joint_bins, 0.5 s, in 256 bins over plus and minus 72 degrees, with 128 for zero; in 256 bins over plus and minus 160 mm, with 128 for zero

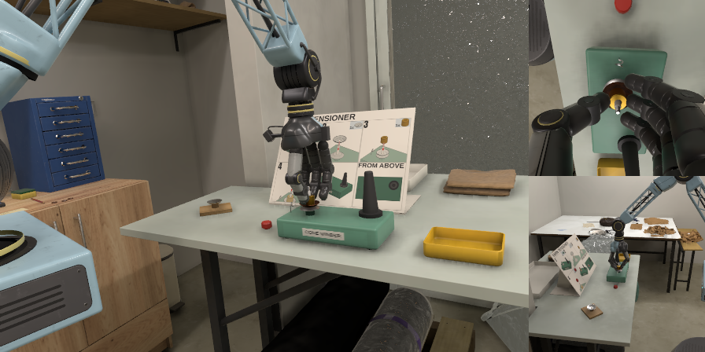R joints 17 32 23 106 -17 45 2, 699 1 105, 0 0 -100, 98 21 0, 20, tips 0 -21 175, 30 18 177, 0 23 178, -30 17 177. Torso joints 497. Camera 43 -577 321, 66 73 -19, 72 -68 -10

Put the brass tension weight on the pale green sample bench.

130 121 130 125 132 137 125 9 128 128 128 128 128 128 128 128 128 128 128 128 128
